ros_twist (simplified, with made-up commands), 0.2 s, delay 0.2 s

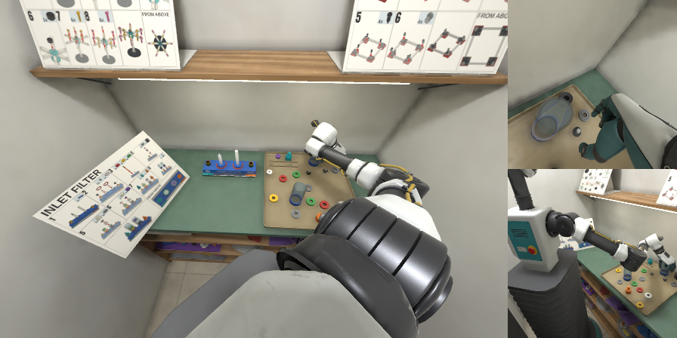R 275 -699 105, 3 -1 -100, -41 -91 0, 35, tips 15 12 124, 15 81 125, 6 43 74, -10 40 66, -21 40 59. Base. Head -38 50. Camera 50 -55 720, 51 -39 -77, -62 -79 0

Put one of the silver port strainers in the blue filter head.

twist: {linear: {x: 0.001, y: -0.001, z: -0.004}, angular: {x: 0.01, y: 0.02, z: -0.01}}
gripper: {position: 0.035}
thumb: {thumb_x: 0.000, thumb_y: 0.000, thumb_z: 0.000}
index: {index_x: 0.000, index_y: 0.000, index_z: 0.000}
middle: {middle_x: 0.000, middle_y: 0.000, middle_z: 0.000}
ring: {ring_x: 0.000, ring_y: 0.000, ring_z: 0.000}
little: {little_x: 0.000, little_y: 0.000, little_z: 0.000}
cmd_vel: {linear: {x: 0.000, y: 0.000}, angular: {z: 0.00}}
head: {pan: 0.00, tilt: 0.00}
